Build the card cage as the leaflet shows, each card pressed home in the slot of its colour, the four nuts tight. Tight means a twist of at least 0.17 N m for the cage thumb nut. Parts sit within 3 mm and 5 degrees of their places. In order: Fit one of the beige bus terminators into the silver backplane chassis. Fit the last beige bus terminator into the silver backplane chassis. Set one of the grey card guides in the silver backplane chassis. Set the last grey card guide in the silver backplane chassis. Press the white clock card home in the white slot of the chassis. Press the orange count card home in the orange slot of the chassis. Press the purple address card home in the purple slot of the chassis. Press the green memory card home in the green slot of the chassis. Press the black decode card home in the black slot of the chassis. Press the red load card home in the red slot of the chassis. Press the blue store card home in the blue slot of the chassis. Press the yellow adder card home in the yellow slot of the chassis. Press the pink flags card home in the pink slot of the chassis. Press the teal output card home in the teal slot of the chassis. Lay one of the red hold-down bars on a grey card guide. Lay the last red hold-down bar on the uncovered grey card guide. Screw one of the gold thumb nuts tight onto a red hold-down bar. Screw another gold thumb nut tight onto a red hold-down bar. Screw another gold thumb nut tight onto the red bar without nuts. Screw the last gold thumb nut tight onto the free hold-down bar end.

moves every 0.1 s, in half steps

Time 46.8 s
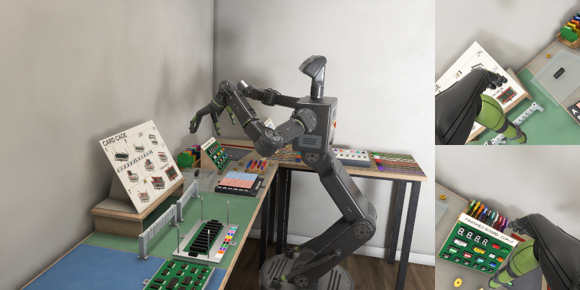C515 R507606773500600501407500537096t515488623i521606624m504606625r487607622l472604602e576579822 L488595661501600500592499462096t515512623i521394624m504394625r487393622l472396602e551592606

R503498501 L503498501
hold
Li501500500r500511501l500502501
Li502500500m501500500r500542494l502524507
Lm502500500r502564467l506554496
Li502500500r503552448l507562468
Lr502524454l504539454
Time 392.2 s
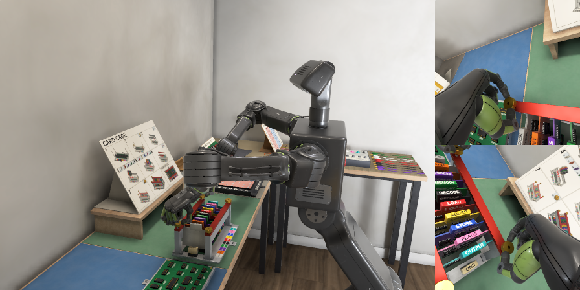C515 R485648600500600500406500467011t517528607i518563608m506545562r490543556l478542551e544574671 L470648536500600500595500533012t518475608i520441609m507455563r490457556l478458551e494575471

L498502496
hold
L498502496
hold
L498502496
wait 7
L498500496
hold
hold
hold
L496500493
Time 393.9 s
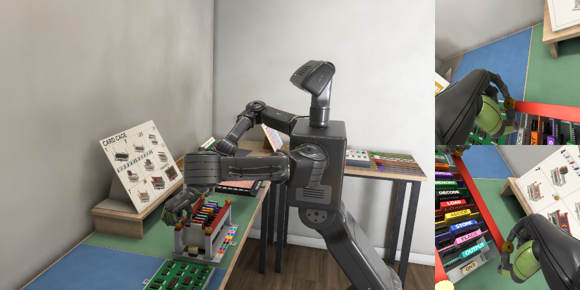C515 R485648600500600500406500467011t517528607i518563608m506545562r490543556l478542551e544574671 L470649536500600500595500533012t518475608i520441609m507455563r490457556l478458551e494575472

L494498489
L494500488
L494500488
hold
L494502488
L494504488
hold
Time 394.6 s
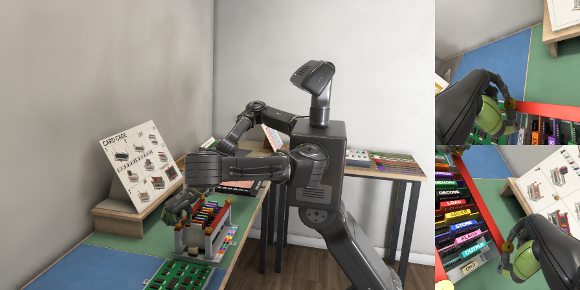C515 R485648600500600500406500467011t518528607i518563608m506545562r490543556l478542551e543574671 L470649536500600501595500532013t519476608i521442609m507455563r490457556l478458551e495575471

L494502488
hold
Lt497492495
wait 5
L494500488
hold
hold
hold
hold
L493500486
L492500484
Lt498491494i500513492
L491502487
L491504487
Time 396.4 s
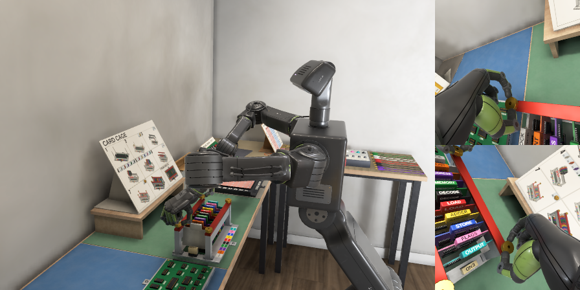C515 R485648600500600500406500467011t518528607i518563608m506545562r490543556l478542551e543574671 L470648535501600500595499532012t518476609i527443609m507455563r490457556l478458551e495575470

hold
L490502489i492510493
R502500499
hold
Li502512492
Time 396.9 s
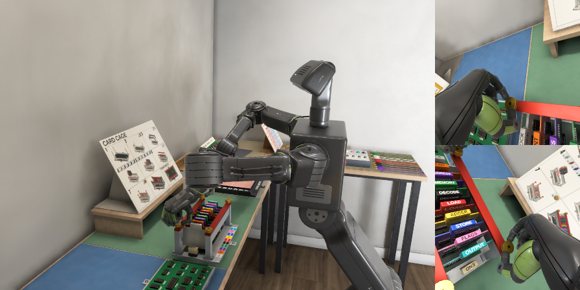C515 R485648600500600500406500467011t518529607i518563608m506545562r490543556l478542551e543574671 L470648536501600501595499532012t519476609i518443608m507455563r490457556l478458551e495575470

hold
L490500489
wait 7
L489498488
L489498483
hold
L488500486
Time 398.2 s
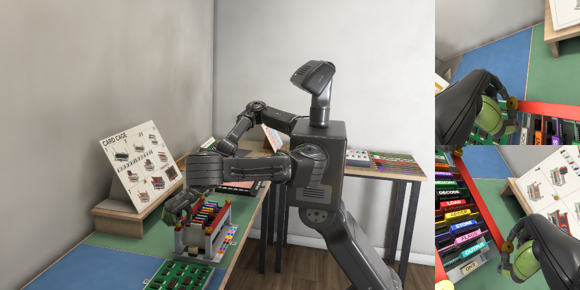C515 R485648600500600500406500467011t518529607i518563608m506545562r490543556l478542551e543574671 L470648535501600501595499532012t520476610i519443608m507455563r490457556l478458551e495575469

L488502486
Rt499511495
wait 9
L488500486
hold
hold
hold
hold
L491500491t498494497i501506497
L494502497t499500500i500501500
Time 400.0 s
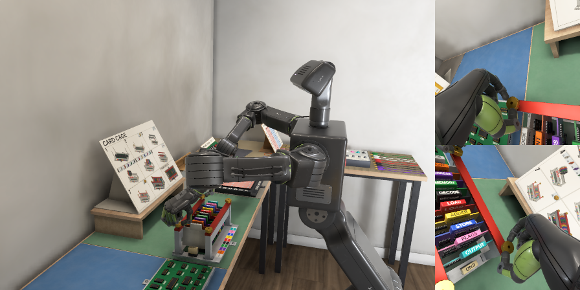C515 R485648600500600500406500467011t517529607i518563608m506545562r490543556l478542551e543574671 L470648535500600500595500532012t520476610i519443608m507455563r490457556l478458551e495576469

L496502500498498501500t500502500i500498500
L497504504498498501500t500505500i499496500
Lt499505498i499488500m500501503r500501502l500501501
L499502503t498503497m500501507r500503503l501503503
Lt497500496i499493500m500502507r500501505l500502505
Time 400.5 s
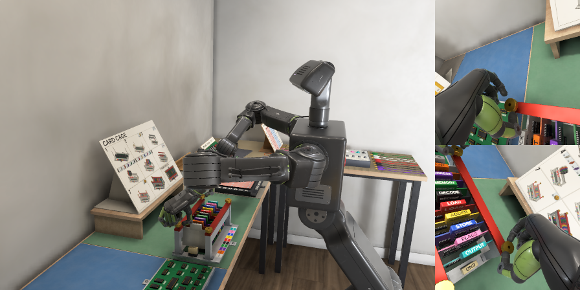C515 R485648600500600500406500467011t517528607i518563608m506545562r490543556l478542551e544574671 L469649535500600499594500533023t519482608i518433608m507456567r490459558l479461553e494576471

Lt497498497m500501507r500501503
Lt499497499m500500505r500500502l500500503
Lr500499504l500499503
Lt501498500r500500504
Lt500499500m500500501l501500502
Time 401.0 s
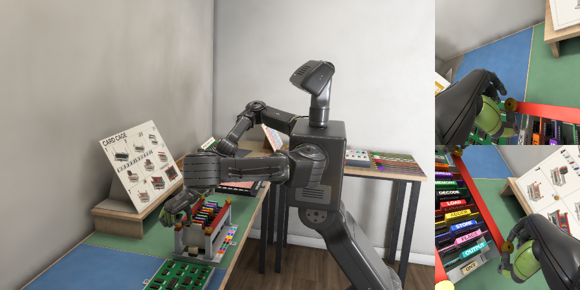C515 R485648600500600500406500467011t517528607i518563608m506545562r490543556l478542551e544574671 L469649535500600499594500533020t517480606i517432608m507456573r490458563l478460558e494576471

L503498501i501505500r500501503l501501502
L507498505
L512498510i501505500
L509498509i500505500
L505498506i500505500
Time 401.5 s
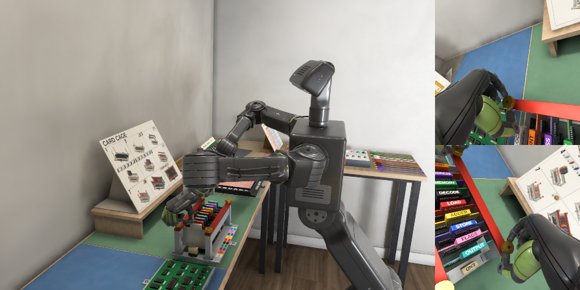C515 R485648600500600500406500467011t517528607i518563608m506545562r490543556l478542551e544574671 L471649537500600499594501533017t517479606i518437608m507457574r490459566l479461560e494576473

L505498504t500498500i500502499r500500499
Lt500494499i501505497m500500498r500500498l500499498
Lt501489497i502509494m500500497r500500497l501500497
Lt501488496i502512493m500500497r500500497l501500497
Lm500500497r500500497l501500497
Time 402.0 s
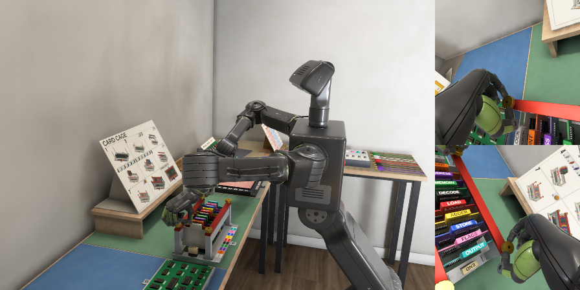C515 R485648600500600500405500467011t517528607i518563608m506545562r490543556l478542551e544574671 L471649537500600499594500533011t517473605i518438608m507457571r490460563l479461557e493576473

Lt501490497i503514494m500500497r500500497
Lm500500497r500500497l500500498
Lm500500497r500500497l500500498
Lm500500497l500500498
Li501515492m500500497r500499497l500499498
